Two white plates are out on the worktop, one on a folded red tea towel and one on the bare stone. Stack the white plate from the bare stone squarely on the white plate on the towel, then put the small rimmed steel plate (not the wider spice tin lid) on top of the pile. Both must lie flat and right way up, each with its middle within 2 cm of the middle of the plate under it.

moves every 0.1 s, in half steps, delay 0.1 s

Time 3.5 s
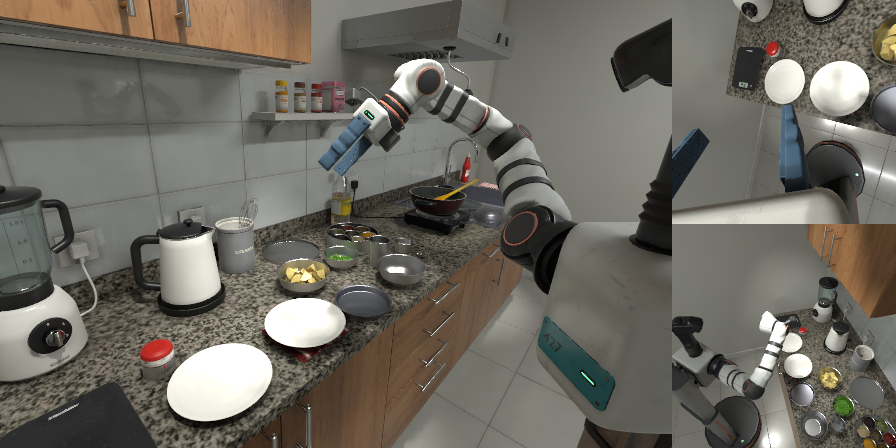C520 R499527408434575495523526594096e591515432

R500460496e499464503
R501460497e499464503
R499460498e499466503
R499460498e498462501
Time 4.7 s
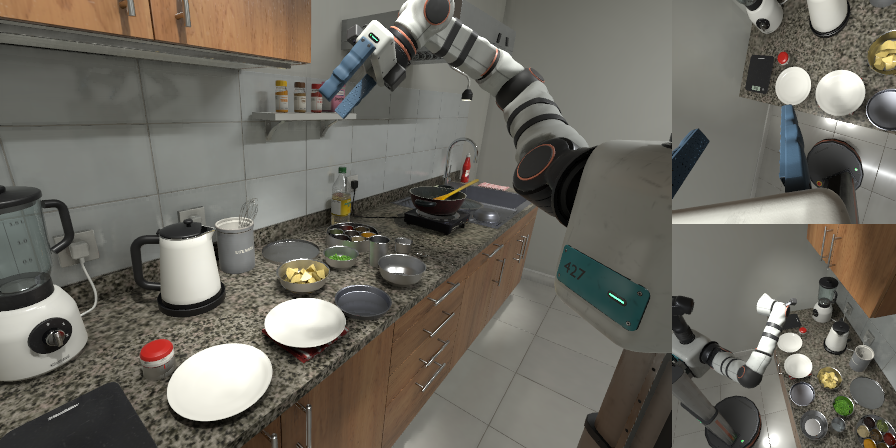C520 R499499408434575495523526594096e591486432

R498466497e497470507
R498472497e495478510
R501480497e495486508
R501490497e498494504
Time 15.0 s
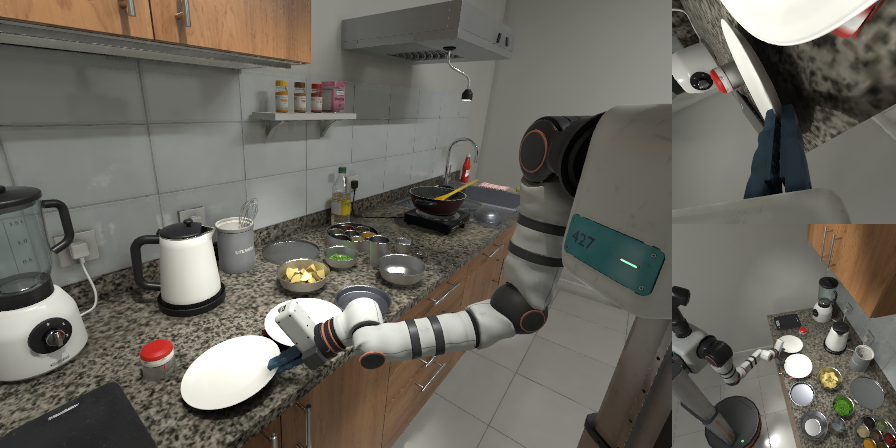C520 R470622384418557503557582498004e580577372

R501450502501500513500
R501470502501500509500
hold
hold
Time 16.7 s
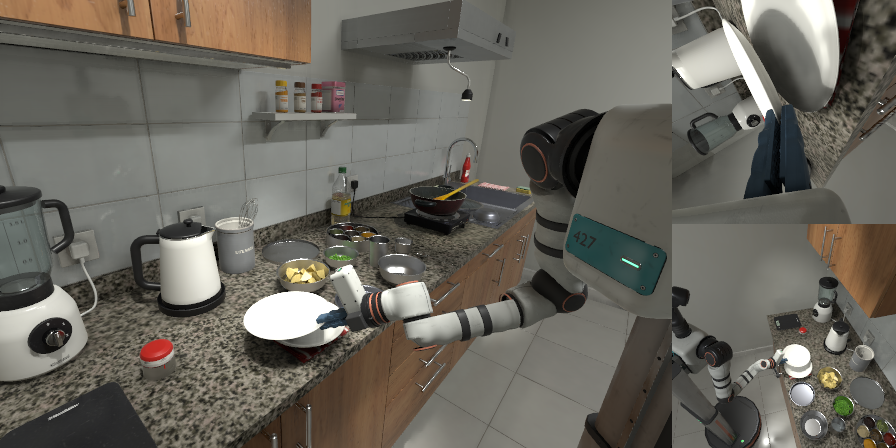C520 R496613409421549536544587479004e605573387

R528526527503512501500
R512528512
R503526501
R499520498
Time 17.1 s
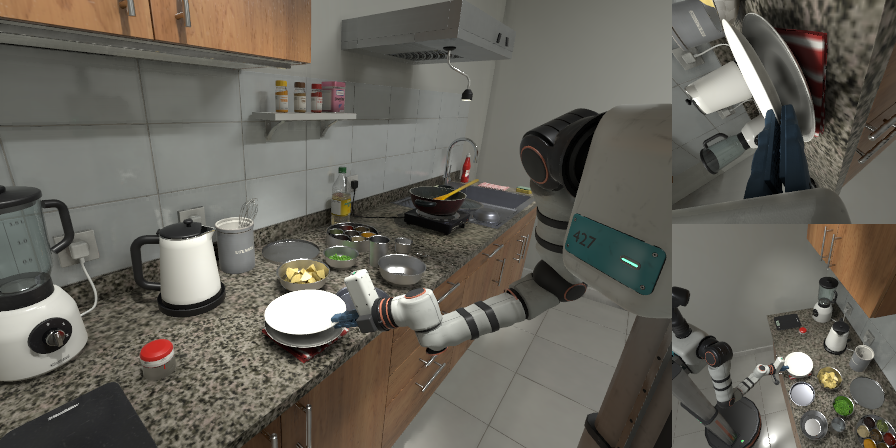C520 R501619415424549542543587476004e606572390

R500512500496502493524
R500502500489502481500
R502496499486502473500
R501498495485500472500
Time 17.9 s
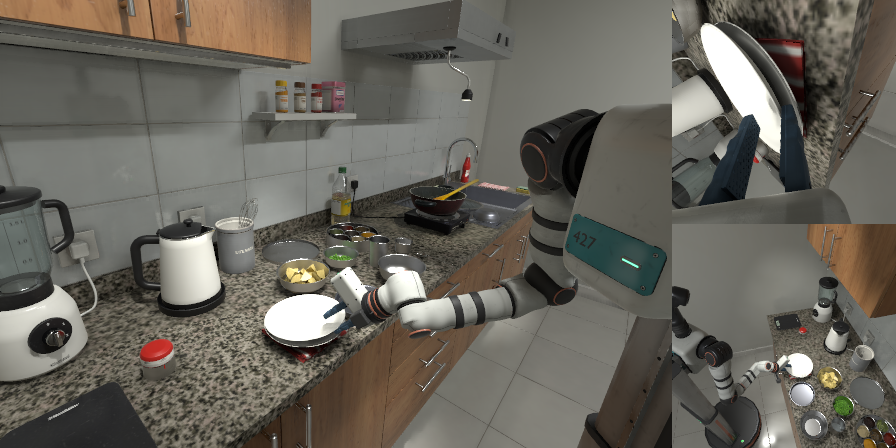C520 R501622415438570534561571466030e601573389

hold
hold
hold
R500498496
hold
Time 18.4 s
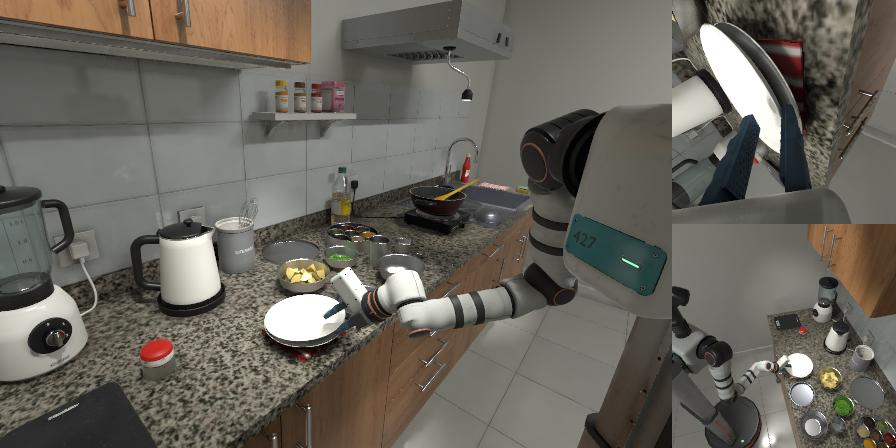C520 R501622414438570535561571466030e601573388

hold
hold
R512496493
R522492487
R527488486502502499500
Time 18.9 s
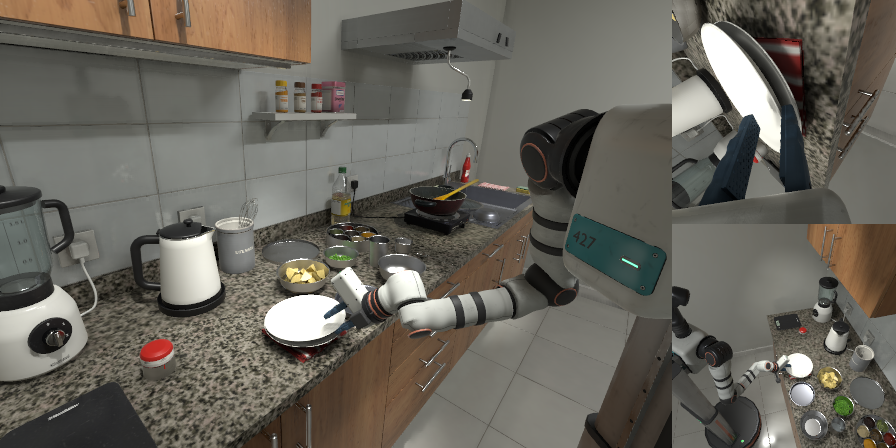C520 R502622414438570535561571466030e602573388

R528480492505502497500
R534466503509506492500
R545456517513510487500
R561466543518510484500
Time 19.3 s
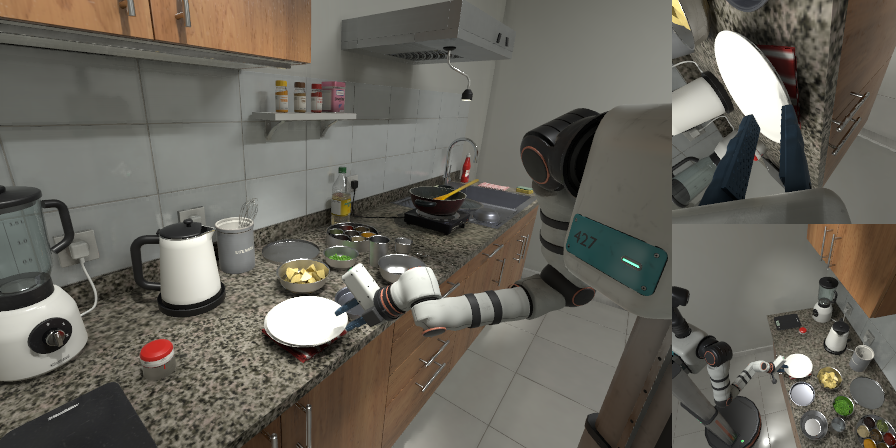C520 R510615413442570540563571467030e609571386

R574484565520512483500
R579496576521514480500
R577504580524514478500
R572512580524514481500
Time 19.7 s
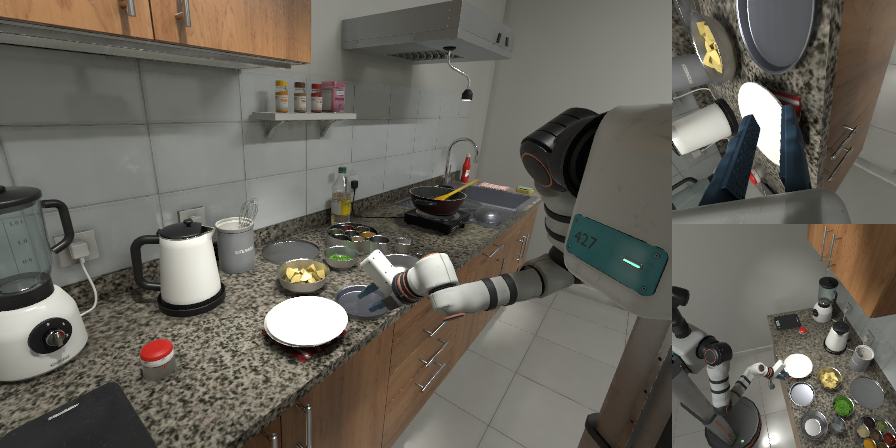C520 R524612425453571553568567470030e616564398

R569516580522512482503
R561518573518510484503
R551518565515510486503
R541514552514508489500
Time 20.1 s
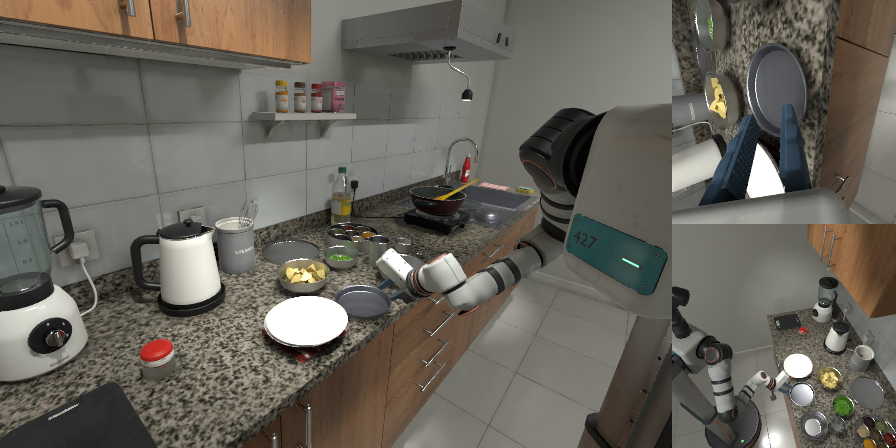C520 R540616444468567567574562474033e618551415

R530510538511506491500
R514506519
R503502505503502498500
hold
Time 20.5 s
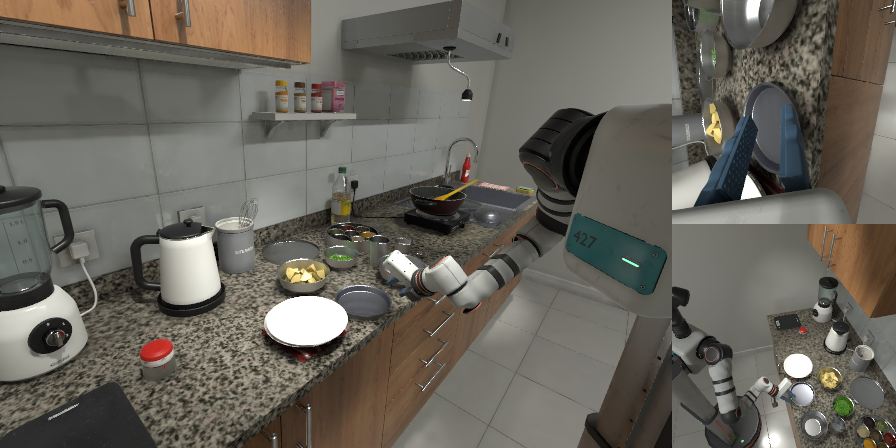C520 R546618451474564572576560475033e617549417

hold
hold
hold
hold
R495516499500500500495
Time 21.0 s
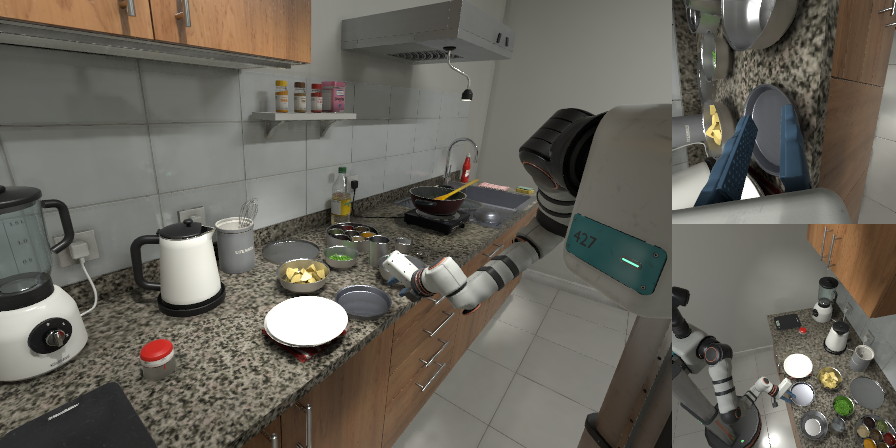C520 R546618451474564573576560475033e617550416

R489532497499500498491
R488536496
R487530498
R487524501
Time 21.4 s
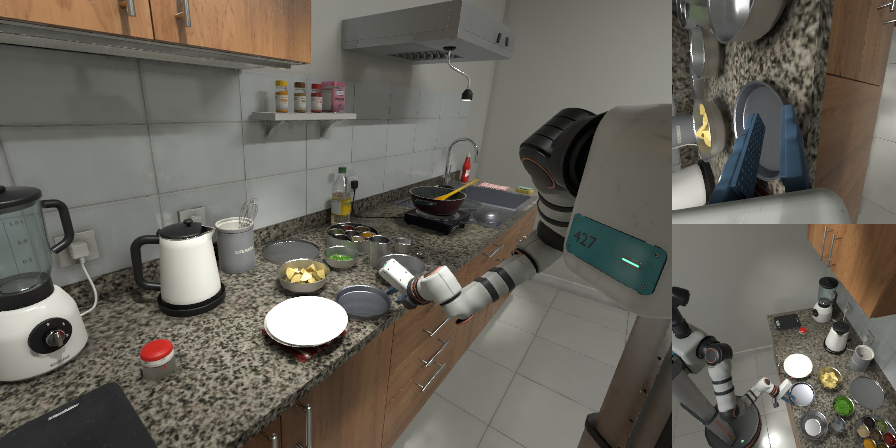C520 R543625451475564573577559475024e615558409

R487520501498500501496
R488516500
R491512501
R493506500
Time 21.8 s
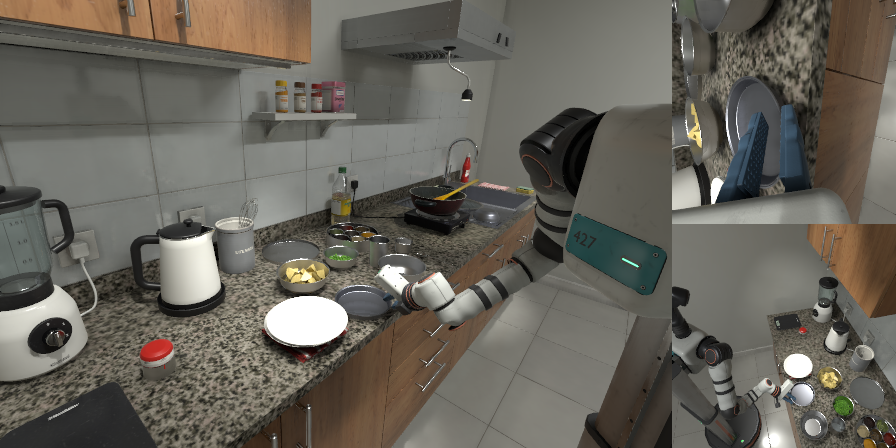C520 R541629452475564572577559474020e613560408

hold
hold
R501500497500500500480
hold
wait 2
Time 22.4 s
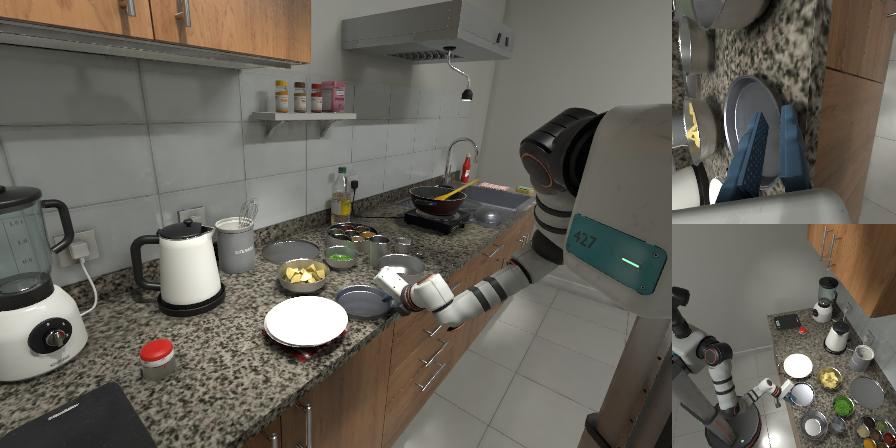C520 R541629452474564572577559474006e612561407

R499500498
hold
hold
hold
R500484500
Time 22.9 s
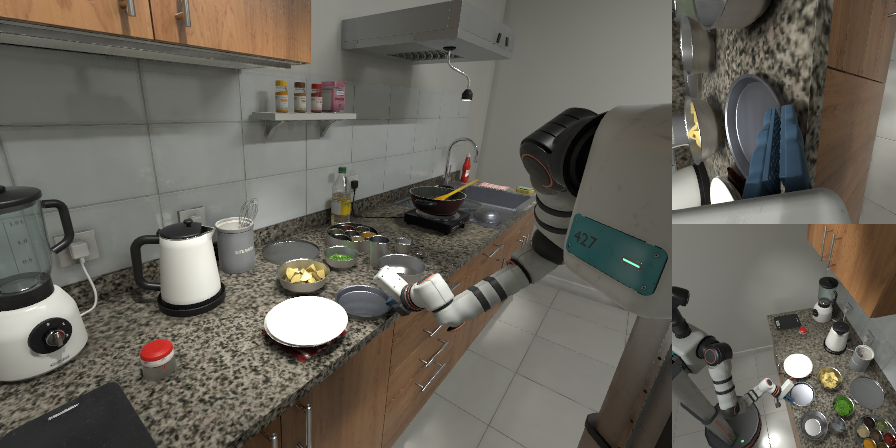C520 R541629452474564572577559475005e612561407

R500464500
R499448498
R499440498
R499448498
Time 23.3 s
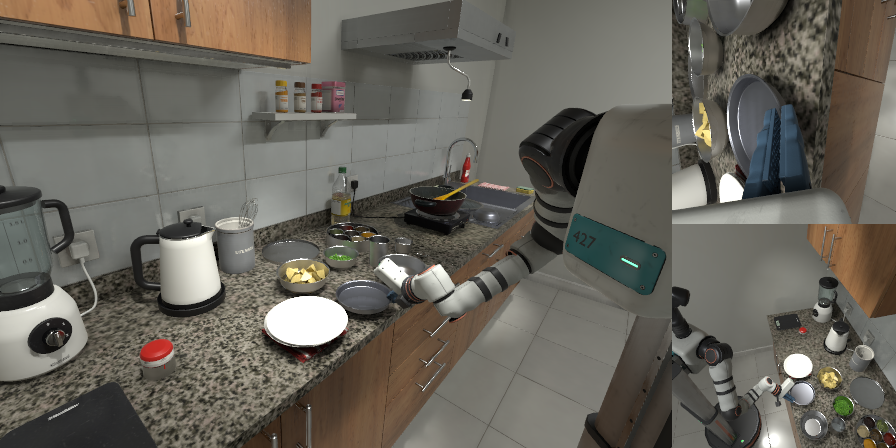C520 R541621452475565572577559474005e614553416

R499460498
R496478498
R496492498
hold
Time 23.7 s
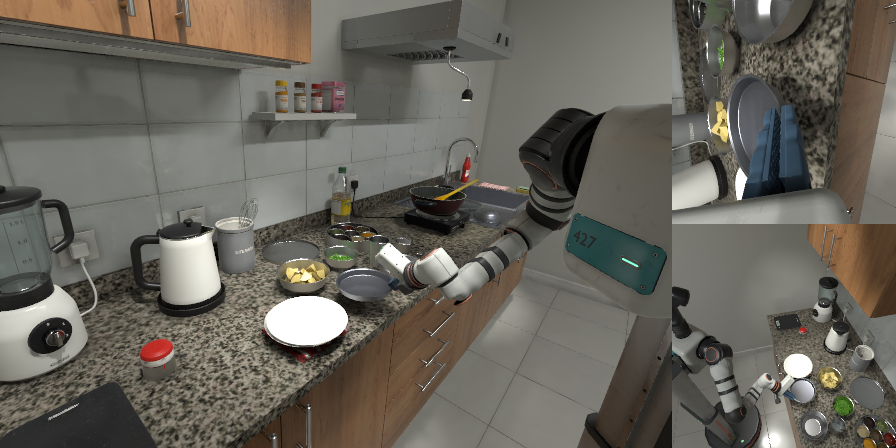C520 R541614452475565572577559474005e613548421

hold
R483496487501494502500
R466492474501488502500
R447488462501480502500
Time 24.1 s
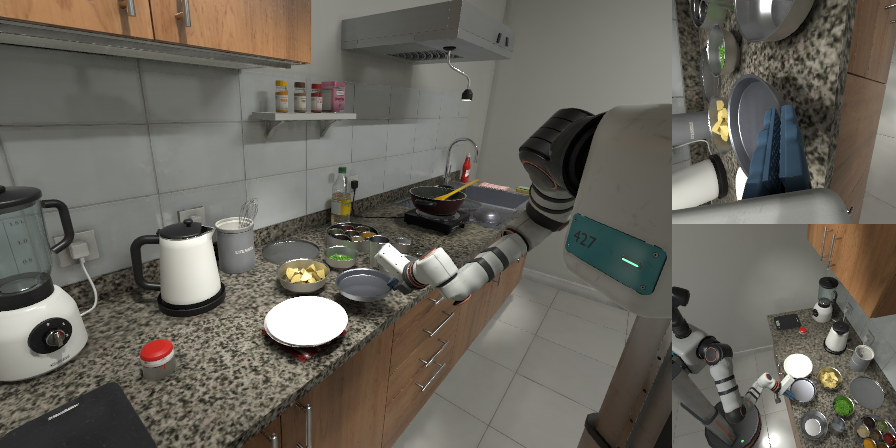C520 R538613450473564571577559477005e613551418

R431488453501474502500
R423490451501470502500
R423492453499466503500
R426496459499466503500
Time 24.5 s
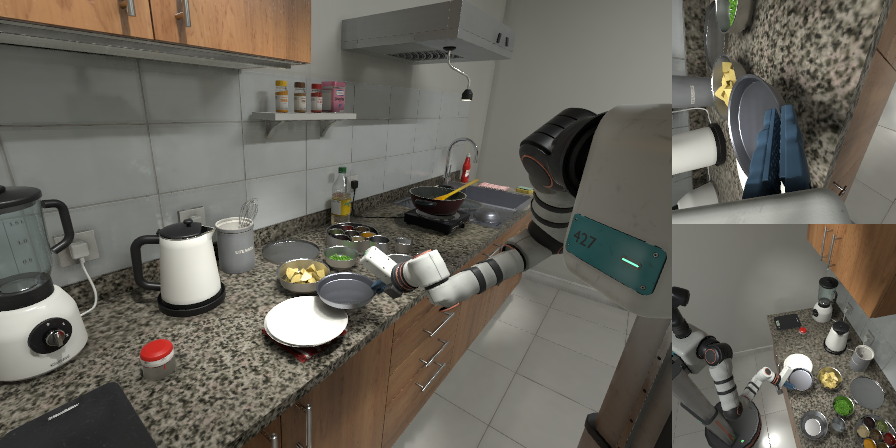C520 R526611442461564566580559491005e611559411

R432500464499466503500
R431504467499468503500
R432508469499472503500
R448518476499480503500
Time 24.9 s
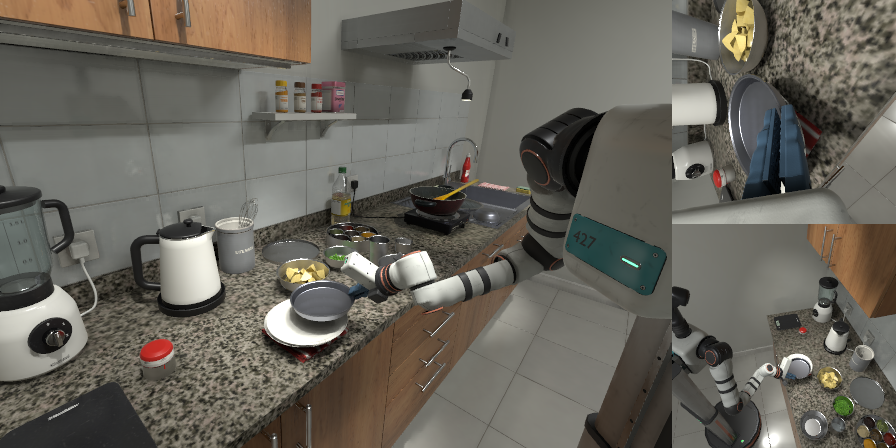C520 R510611434445563555580559511005e606565406

R467526485499486503500
R486528492
R498528497
R502522499
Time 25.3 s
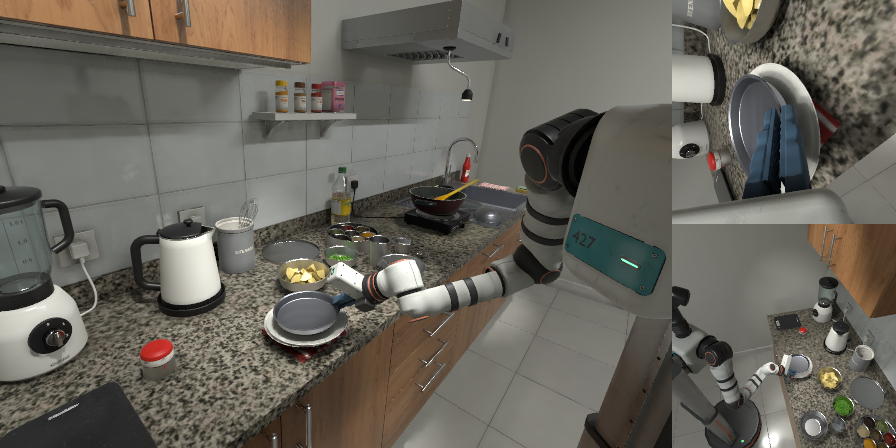C520 R502617431439563548577560519005e601570400

R501518497500500500518
R501510497
hold
hold
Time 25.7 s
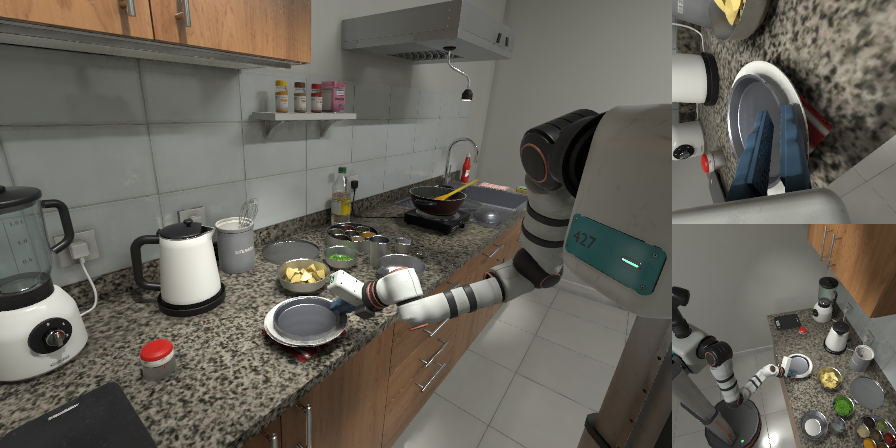C520 R502621431439563548578560519024e600570399

hold
hold
R510490501
R521478504500500500503
R527474502
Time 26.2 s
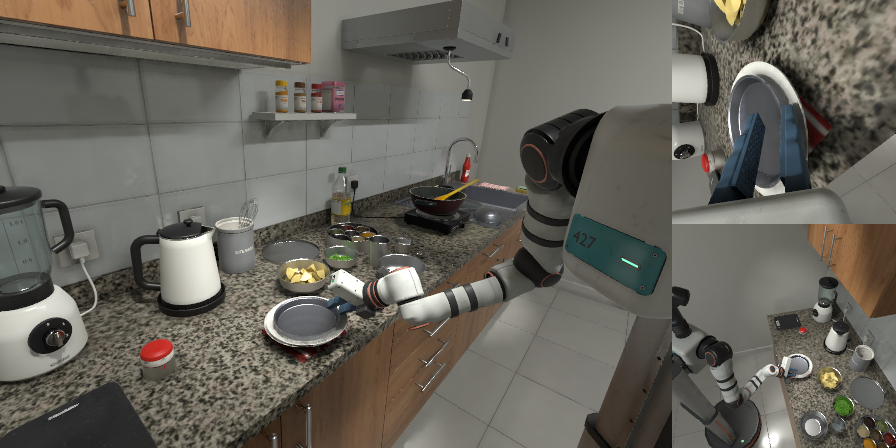C520 R503620431439563548577560519024e601569400

R527472498500500500528
R527464491
R529458482500500500538
R528456476
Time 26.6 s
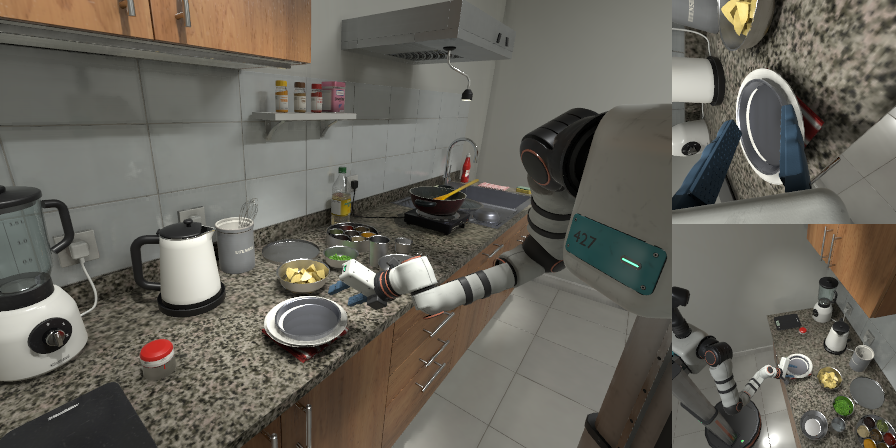C520 R510612431439563548577561519059e610562408

R528456476502500499527
R523462479
R517472485
R508484490
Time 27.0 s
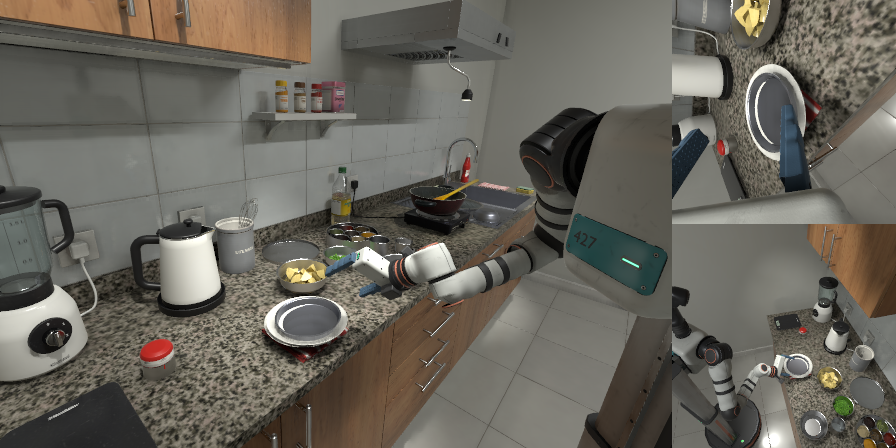C520 R516603426438563547577561520096e615557410

hold
R499500498
hold
hold
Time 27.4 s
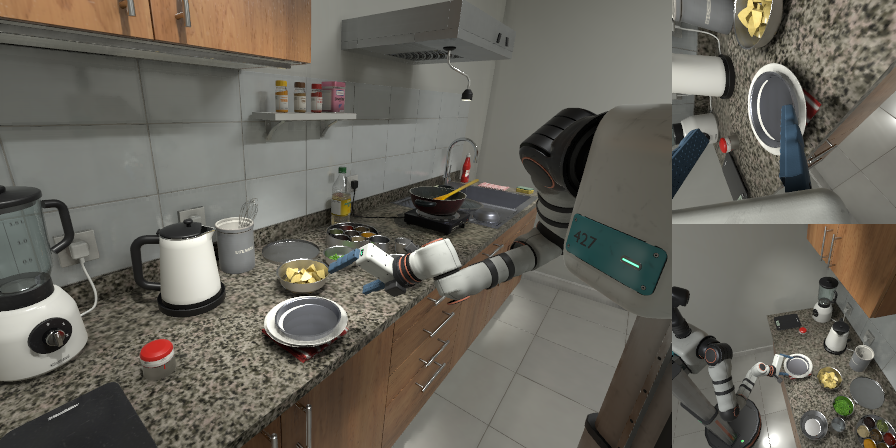C520 R517602425439563548577560520096e615557410

hold
hold
hold
hold
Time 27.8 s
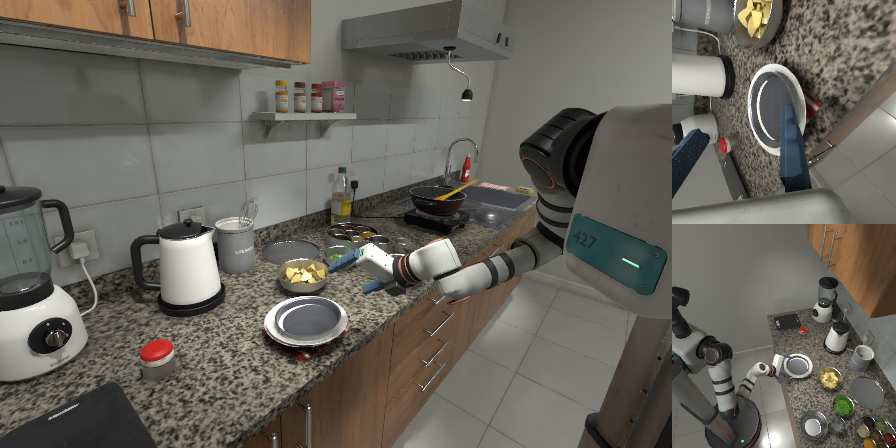C520 R517602426439563548577560520096e615557410

hold
hold
hold
hold
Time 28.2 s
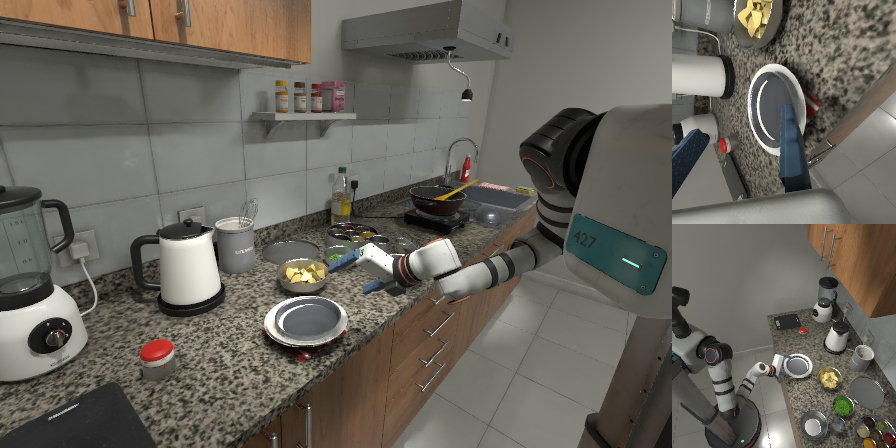C520 R517602426439563548577560520096e615557410

done
